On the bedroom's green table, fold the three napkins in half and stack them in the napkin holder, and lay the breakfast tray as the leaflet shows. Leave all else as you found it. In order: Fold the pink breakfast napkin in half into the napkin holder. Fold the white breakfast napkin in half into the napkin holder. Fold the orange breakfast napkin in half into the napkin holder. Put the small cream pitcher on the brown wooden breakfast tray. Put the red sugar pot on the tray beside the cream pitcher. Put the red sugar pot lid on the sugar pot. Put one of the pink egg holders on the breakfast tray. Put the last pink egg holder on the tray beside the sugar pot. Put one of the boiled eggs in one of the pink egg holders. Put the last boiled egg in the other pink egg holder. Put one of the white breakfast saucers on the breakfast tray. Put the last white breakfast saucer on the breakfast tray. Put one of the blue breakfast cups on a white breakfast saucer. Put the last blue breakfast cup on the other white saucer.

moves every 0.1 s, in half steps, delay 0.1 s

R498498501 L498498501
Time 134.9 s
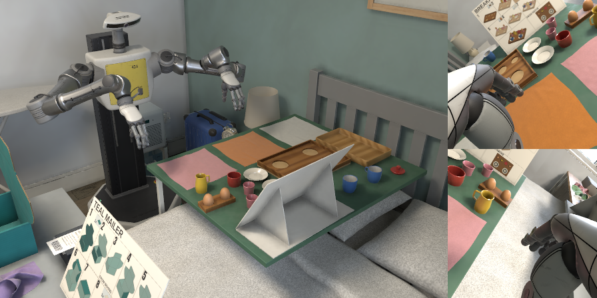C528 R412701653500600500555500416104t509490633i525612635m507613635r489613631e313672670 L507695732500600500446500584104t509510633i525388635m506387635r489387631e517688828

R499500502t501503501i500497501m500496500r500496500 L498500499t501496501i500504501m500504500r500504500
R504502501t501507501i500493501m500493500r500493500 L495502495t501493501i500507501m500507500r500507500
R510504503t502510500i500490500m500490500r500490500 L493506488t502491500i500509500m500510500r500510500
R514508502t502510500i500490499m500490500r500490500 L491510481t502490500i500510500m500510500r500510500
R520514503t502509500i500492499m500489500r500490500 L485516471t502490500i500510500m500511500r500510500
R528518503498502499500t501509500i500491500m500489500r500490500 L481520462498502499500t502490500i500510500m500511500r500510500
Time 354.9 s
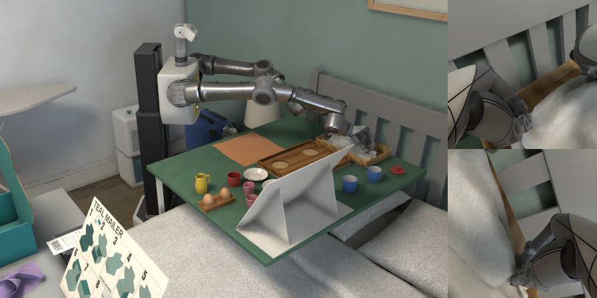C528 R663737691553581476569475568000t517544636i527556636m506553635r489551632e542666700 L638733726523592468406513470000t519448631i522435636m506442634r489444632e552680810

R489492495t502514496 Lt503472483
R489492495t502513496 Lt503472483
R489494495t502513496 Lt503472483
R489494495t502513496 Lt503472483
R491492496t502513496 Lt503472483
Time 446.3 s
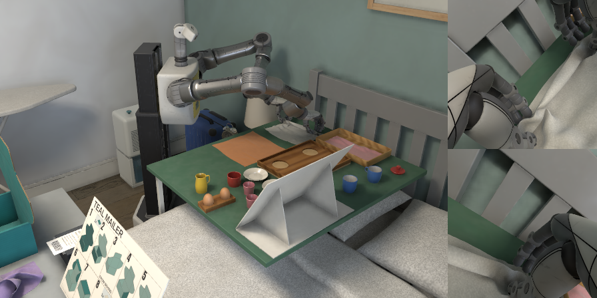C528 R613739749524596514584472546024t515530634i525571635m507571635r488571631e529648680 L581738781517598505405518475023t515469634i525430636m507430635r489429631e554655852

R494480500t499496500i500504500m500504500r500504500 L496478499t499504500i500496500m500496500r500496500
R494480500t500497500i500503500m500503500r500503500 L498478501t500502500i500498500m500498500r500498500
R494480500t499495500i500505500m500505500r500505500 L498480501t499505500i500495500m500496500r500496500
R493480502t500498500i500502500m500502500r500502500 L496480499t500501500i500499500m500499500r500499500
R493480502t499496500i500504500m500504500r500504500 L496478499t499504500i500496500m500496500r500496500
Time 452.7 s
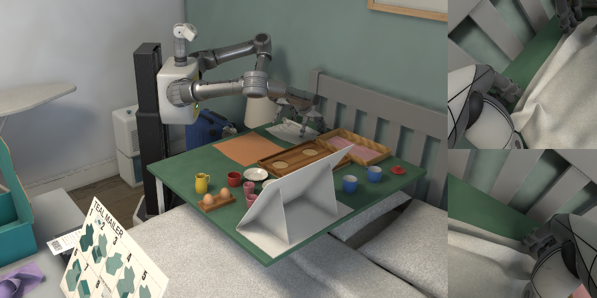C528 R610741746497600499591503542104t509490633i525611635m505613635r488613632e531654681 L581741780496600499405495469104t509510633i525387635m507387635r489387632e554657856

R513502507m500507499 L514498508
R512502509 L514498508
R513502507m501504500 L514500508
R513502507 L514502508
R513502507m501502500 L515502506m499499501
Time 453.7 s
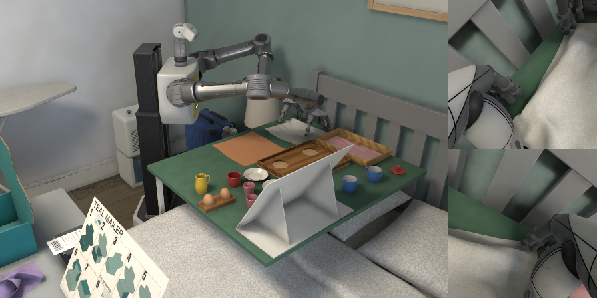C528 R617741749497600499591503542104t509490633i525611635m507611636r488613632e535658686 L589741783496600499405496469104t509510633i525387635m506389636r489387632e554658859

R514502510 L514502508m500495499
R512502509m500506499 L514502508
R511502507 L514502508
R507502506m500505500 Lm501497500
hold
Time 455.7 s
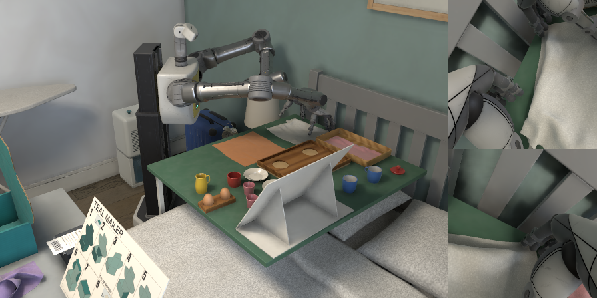C528 R620741751497600499591503542104t509490633i525611635m506613635r488613632e537660688 L589734781486598517401488492104t509510633i525387635m507387635r489387632e553652855

Rm500501500 L489514493505508503500
L493520496e504508486
L497518497500500500500e503506488
L497508497e503508495
L498504501
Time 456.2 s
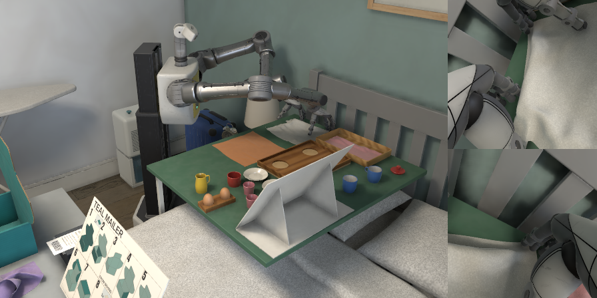C528 R620741751497600499591503542104t509490633i525611635m507613635r488613632e537660688 L588738780486597520401486496104t509510633i525387635m507387635r489387632e554653852

hold
hold
L498498499
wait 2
L502492501
Rm499501500 L502486499502500499500
L502488492
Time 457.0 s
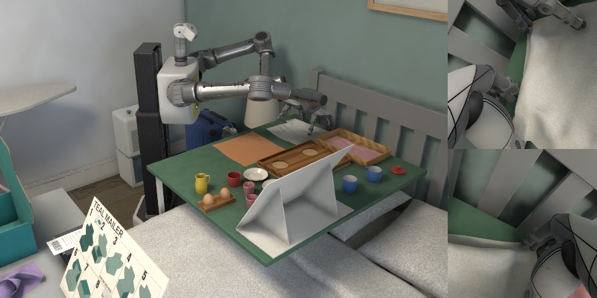C528 R620741751497600499591503542104t509490633i525611635m507613635r488613632e537660688 L588738780486597520401486496104t509510633i525387635m507387635r489387632e554653852

Rm499500500 L502494486
L502498486
L499502487
L498504491
L497506497
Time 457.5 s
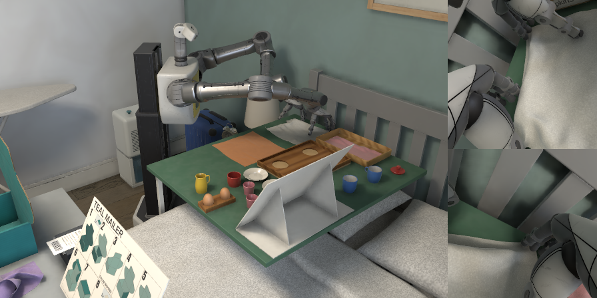C528 R620741751497600499591503542104t509490633i525611635m506613635r488613632e537660688 L589737776486597521401487496104t509510633i525387635m507387635r489387632e554653848

hold
L498502501
hold
hold
Rm500500501
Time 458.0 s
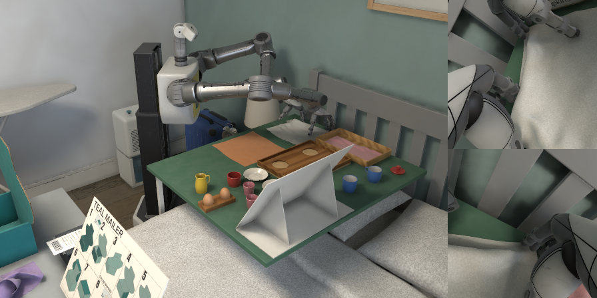C528 R620741751497600499591503542104t509490633i525611635m506613635r488613632e537660688 L588738776486597521401487496104t509510633i525387635m507387635r489387632e554654848

hold
L499502502
L500504500498502501500
hold
L498498501500500500500
hold
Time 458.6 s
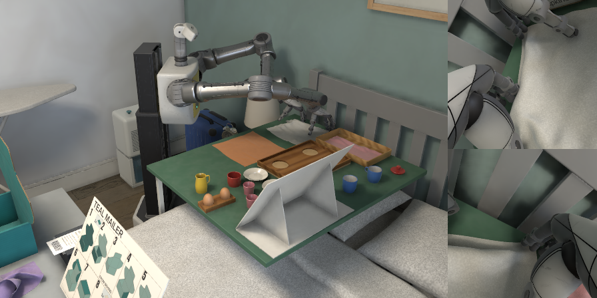C528 R620741751497600499591503542104t509490633i525611635m507613636r488613632e537660688 L589739776486597520401486496104t509510633i525387635m507387635r489387632e554654849

hold
Rm500500499
L499500502
L505498505
L508498508
L508498510
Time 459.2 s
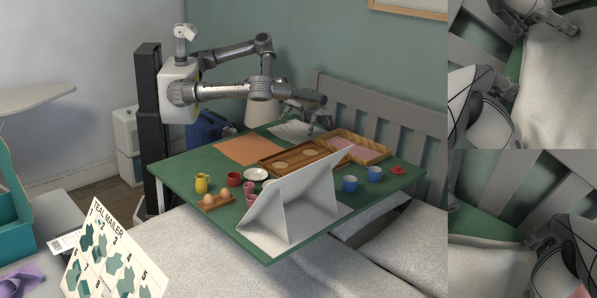C528 R620741751497600499591503542104t509490633i525611635m507613634r488613632e537660688 L590739777486597520401486496104t509510633i525387635m507387635r489387632e554654849

Rm499499501 L509498513
L509498513
L510498511
L510498511
L510498511
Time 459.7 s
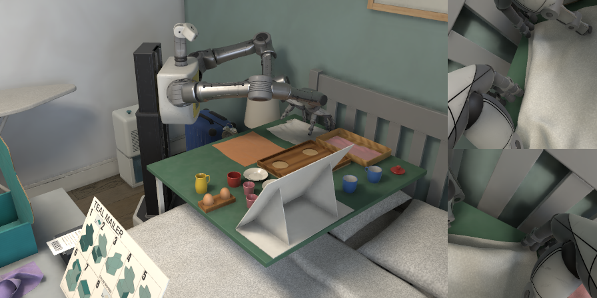C528 R620741751497600499591503542104t509490633i525611635m506613635r488613632e537660688 L592739780486597520401486496104t509510633i525387635m507387635r489387632e554655852

Rm500499501 L508500510
L507500512
L509498513
L510498511
L510500511
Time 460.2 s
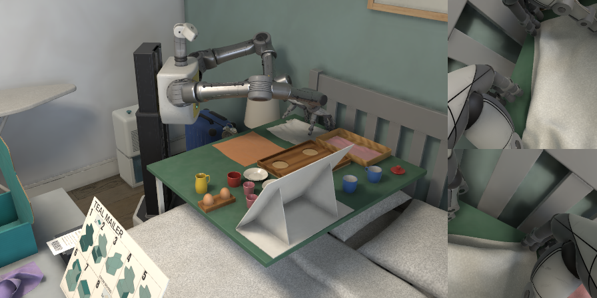C528 R620741751497600499591503542104t509490633i525611635m506613635r488613632e537660688 L595739783486597520401486496104t509510633i525387635m507387635r489387632e554655854

L508500510
L508498510
L510498511
L509500513
L508500510
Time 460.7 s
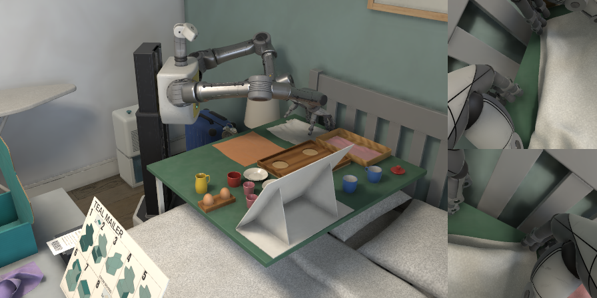C528 R620741751497600499591503542104t509490633i525611635m507613636r488613632e537660688 L598739785486597520401486496104t509510633i525387635m507387635r489387632e554656856

L504498507
hold
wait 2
L498496499
L496492499
L495484497
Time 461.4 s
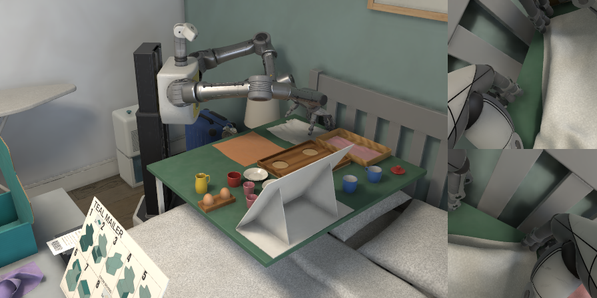C528 R620741751497600499591503542104t509490633i525611635m507613636r488613632e537660688 L599739786486597520401486496104t509510633i525387635m507387635r489387632e554655856

L495478495
Rm499500500 L493472494
L491470494
L490470491
L487472488
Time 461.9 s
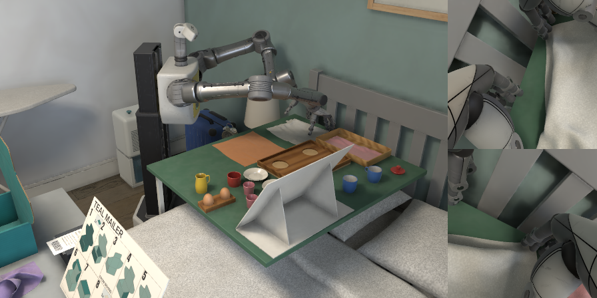C528 R620741751497600499591503542104t509490633i525611635m506613635r488613632e537660688 L597732785486597520401486496104t509510633i525387635m507387635r489387632e553652856

L483478485
Rm500499500 L480482482
L478484482
L478484482
L478486482
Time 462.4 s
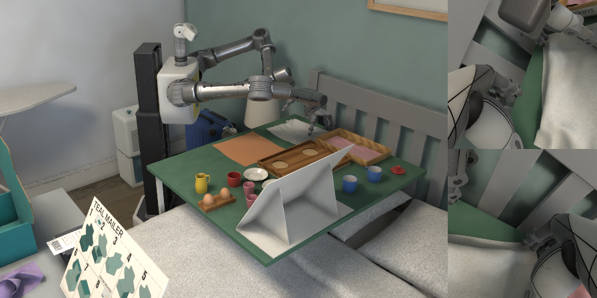C528 R620741751497600499591503542104t509490633i525611635m506613635r488613632e537660688 L593727780486597520401486496104t509510633i525387635m507387635r489387632e552649853

L478490482
L479502484e501498482
L482516489
L489526493
L494530498
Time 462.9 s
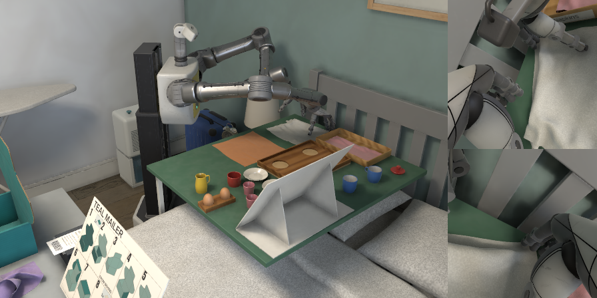C528 R620741751497600499591503542104t509490633i525611635m507613635r488613632e537660688 L588728776486597520401486496104t509510633i525387635m507387635r489387632e553649849

L496530499
Rm500499501 L496530499
L498528501
L499522502
L499516502
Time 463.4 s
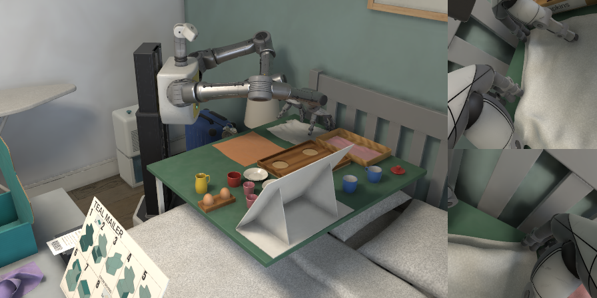C528 R620741751497600499591503542104t509490633i525611635m507613635r488613632e537660688 L587736776486597520401486496104t509510633i525387635m507387635r489387632e554654849

L499510502
hold
hold
Rm499499501 L498498499
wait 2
L501498504501498498500
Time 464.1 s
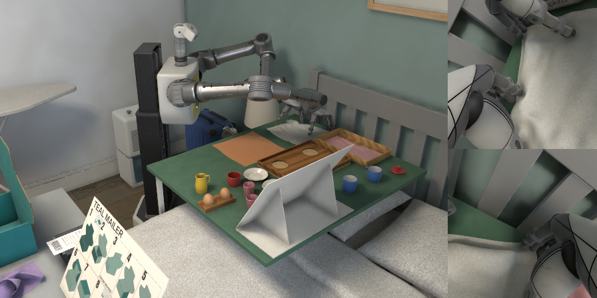C528 R620741751497600499591503542104t509490633i525611635m506613636r488613632e537660688 L587738776486597520401486496104t509510633i525387635m507387635r489387632e555655848

Rm500499500 L505498505
L507500506
L505500505
L501500504
hold
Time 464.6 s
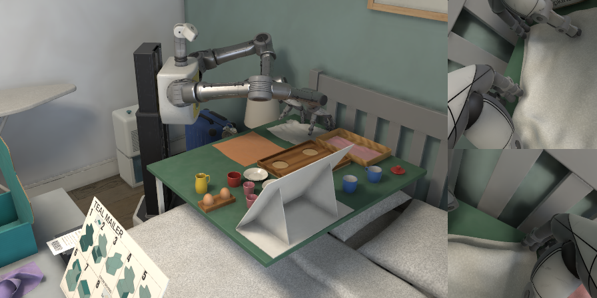C528 R620741751497600499591503542104t509490633i525611635m507613635r488613632e537660688 L589738777486597520401487495104t509510633i525387635m507387635r489387632e555655849

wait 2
L499500502
L499504502499502502500
L499504502
L499502502
Rm499499500
